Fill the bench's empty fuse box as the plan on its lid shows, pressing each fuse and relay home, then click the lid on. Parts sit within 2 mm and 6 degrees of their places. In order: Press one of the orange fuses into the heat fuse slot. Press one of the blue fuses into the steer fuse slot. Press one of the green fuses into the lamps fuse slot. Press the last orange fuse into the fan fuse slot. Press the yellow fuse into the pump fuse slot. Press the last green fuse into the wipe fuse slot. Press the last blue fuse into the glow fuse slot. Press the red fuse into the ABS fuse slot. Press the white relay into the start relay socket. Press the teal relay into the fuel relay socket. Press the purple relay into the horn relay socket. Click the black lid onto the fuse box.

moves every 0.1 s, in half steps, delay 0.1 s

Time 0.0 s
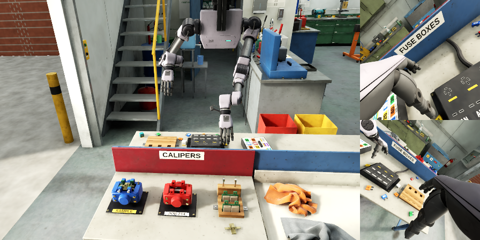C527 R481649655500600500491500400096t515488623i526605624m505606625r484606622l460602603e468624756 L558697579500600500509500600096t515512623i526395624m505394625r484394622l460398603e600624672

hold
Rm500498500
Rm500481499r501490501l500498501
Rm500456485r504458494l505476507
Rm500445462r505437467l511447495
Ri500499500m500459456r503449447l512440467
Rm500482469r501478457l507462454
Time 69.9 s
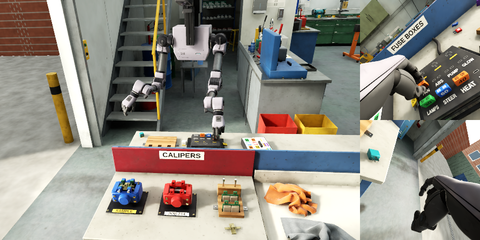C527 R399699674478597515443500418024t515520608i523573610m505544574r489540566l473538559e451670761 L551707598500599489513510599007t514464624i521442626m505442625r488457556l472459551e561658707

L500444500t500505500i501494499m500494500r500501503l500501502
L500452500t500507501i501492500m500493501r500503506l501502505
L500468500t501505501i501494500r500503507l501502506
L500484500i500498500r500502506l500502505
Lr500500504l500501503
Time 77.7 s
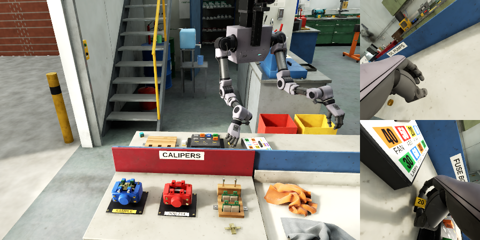C527 R574722596459591504494502400012t513526608i522563609m505545563r488543556l472540551e583670698 L733694600505599490465511593020t515471624i522435625m505436625r489460566l473462559e691657701

R501496503t502491500i501512500m500500508r500498507l500499504
R502480501t501491501i501512501m500500506l500499505
R500466500500502500500t501492501i501507501m500500505r500499505l500499504
R501468498496512499500l500499504
R500482500493524495500t500497500
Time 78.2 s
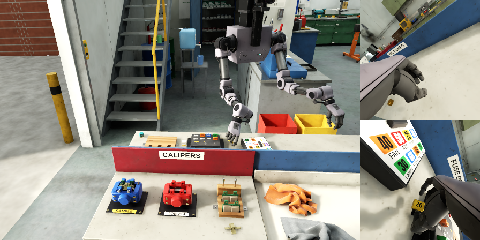C527 R574717596459591505493502400029t516516609i524576610m505544573r489540565l473538558e583670698 L733694600505599490465511593020t515471624i522435625m505436625r489460566l473462559e691657701

R500492500490544492500t500499499
R501494498487558489500
R501494496485564488500
R501492498485566490500t500501500
R500494500485566490500
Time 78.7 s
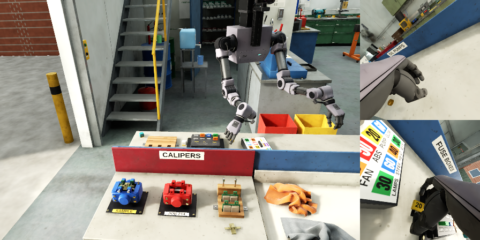C527 R575715596471595510450494413030t516515608i524576610m505544574r489540566l473538560e587668694 L733694600505599490465511593020t515471624i522435625m505436625r489460566l473462559e691657701

R502494501485566488500t499501500
R502494501483568487500t499501500
R500494500483566487500t499501500
R499496502485564488500t500501500
R499494502485564488500t500501500
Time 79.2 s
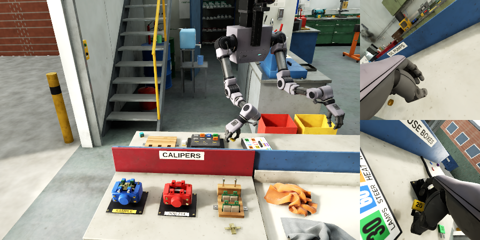C527 R576714597488599509410493457029t515516608i524576610m505544574r489540566l473538560e591664685 L733694600505599490465511593020t515471624i522435625m505436625r489460566l473462559e691657701

R501494503485562488500
R501494503487558489500t500501500
R501496503490544492500
R500498500493528495500
R500500500497514497500t501501500
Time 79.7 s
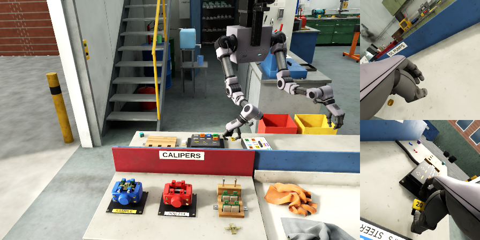C527 R576713597499600500400499503027t515517608i524576610m505544574r489540566l473538560e592660677 L733694600505599490465511593020t515471624i522435625m505436625r489460566l473462559e691657701

hold
hold
hold
R499498504503488503500t500500499
R496498505504474506500
